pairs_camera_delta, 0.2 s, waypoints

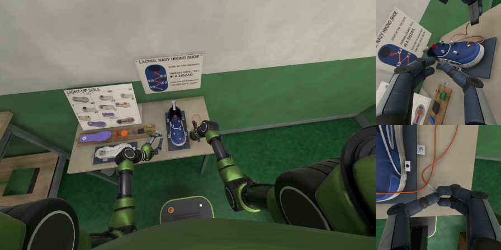R 62 76 1024, 8 17 98, 94 -33 -2, 0, tips 0 -6 128, 12 6 131, -12 4 129. L -164 77 913, 47 -59 65, 34 81 49, 12, tips 0 15 145, 12 -14 147, -12 -14 147. Base. Head -8 60. Camera 1003, 0 -50 -87

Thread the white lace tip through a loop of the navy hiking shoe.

R: position x=-9 y=-7 z=-12 rotation rx=+4.5 ry=-2.6 rz=-10.6 thumb thumb_x=+0 thumb_y=+1 thumb_z=-1 index index_x=+0 index_y=-4 index_z=-2 middle middle_x=+0 middle_y=+0 middle_z=+0 | L: position x=+19 y=+2 z=+12 rotation rx=+0.9 ry=+2.7 rz=-3.3 grip=+1 thumb thumb_x=+0 thumb_y=+0 thumb_z=+0 index index_x=+0 index_y=+0 index_z=+0 middle middle_x=+0 middle_y=+0 middle_z=+0 | base forward=+0 left=+0 turn_left=+0.0
